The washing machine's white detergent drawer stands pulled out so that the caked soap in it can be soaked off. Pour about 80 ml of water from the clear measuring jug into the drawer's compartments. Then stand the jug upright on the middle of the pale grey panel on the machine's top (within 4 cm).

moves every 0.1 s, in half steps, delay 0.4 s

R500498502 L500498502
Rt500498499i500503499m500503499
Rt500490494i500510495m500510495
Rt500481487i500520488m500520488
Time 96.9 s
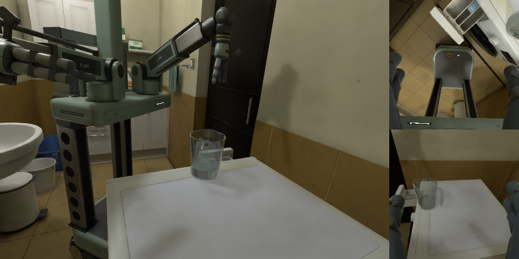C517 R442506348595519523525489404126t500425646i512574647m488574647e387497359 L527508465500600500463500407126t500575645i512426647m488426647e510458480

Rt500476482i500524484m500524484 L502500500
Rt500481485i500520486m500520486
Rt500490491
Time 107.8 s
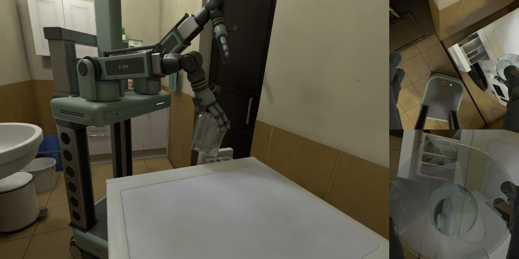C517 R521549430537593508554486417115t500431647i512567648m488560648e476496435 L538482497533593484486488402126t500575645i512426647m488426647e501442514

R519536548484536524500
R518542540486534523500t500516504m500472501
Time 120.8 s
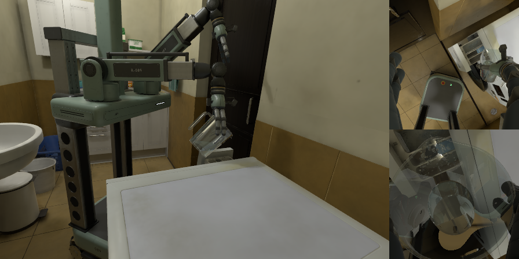C517 R527555438510597480508479403116t500431646i512568648m488559648e496498453 L538483497533593484486488402126t500575645i512426647m488426647e501442514

R499480371510500459500
R501490369510500459500
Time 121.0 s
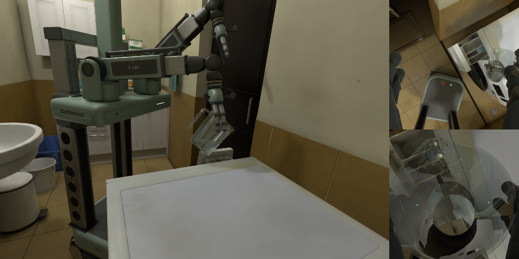C517 R526551431518597483507481402116t500431646i512568648m488559648e493495449 L538483497533593484486488402126t500575645i512426647m488426647e501442514

R501498369510500461500
R503504369511500465500
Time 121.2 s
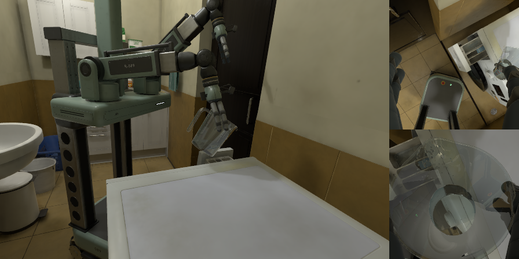C517 R526547421530594487505485401116t500431646i512568648m488559648e486493440 L538483497533593484486488402126t500575645i512426647m488426647e501442514

R505510369509500469500
R505516369507500471500
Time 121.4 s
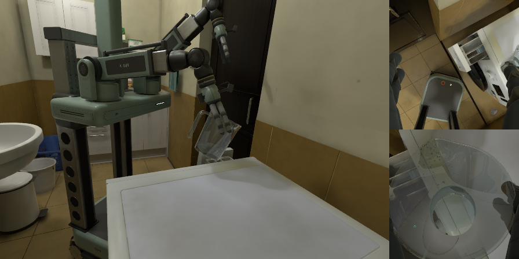C517 R527546407545589491503489401116t500431646i512568648m488559648e477494424 L538482497533593484486488402126t500575645i512426647m488426647e501442514

R505520371506500475500
R503524373506500477500
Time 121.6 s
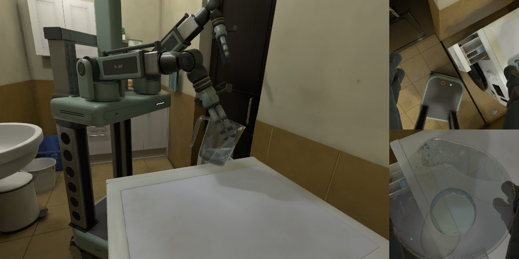C517 R527546395555584494502492400116t500431646i512568648m488559648e474497413 L538482497533593484486488402126t500575645i512426647m488426647e501442514

R504524383504500481500
R503528393505500485500
